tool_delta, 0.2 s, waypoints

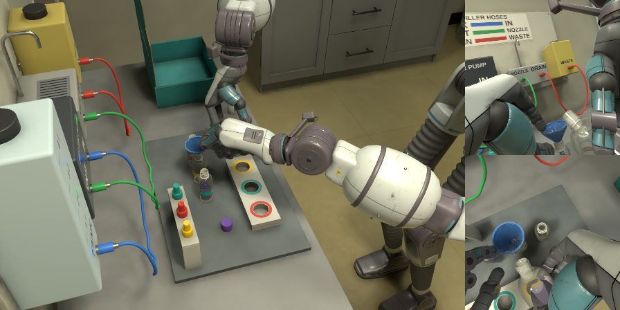R -2 774 929, 40 71 -58, -64 67 38, 46, tips 22 24 153, 30 90 155, 6 90 155. L -55 759 852, -55 74 38, 80 60 -1, 10, tips 22 -37 153, 23 -80 155, 9 -54 93. Base. Camera 901, -1 67 74, 100 2 0

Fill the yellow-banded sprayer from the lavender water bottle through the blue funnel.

R509499498506492509485t503537490i499475494m501486496 L491510492504488516501t500501500m500500500 B500500500
